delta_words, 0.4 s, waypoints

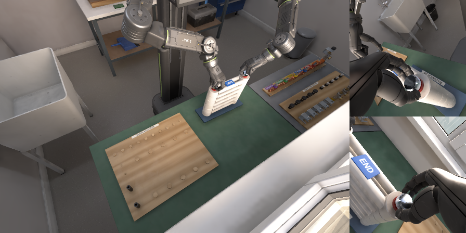R 214 609 576, -1 100 1, 69 2 -72, 29, tips 12 18 104, 20 59 105, 5 59 105, -8 36 47, -18 35 43. L 391 609 669, 1 100 0, 99 -1 10, 28, tips 15 -20 104, 22 -61 105, 5 -60 105, -9 -36 47, -18 -35 43. Base. Camera 1642, 2 84 54, 100 -2 0

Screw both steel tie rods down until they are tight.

R left 1 away 1 ccw 40 open 5t500498499i500503500m500503500r500499503l500499502 L up 1 away 3 ccw 40 tipleft 1 open 7t499505500i499498500m500497500r500502502l500500502 B500500500
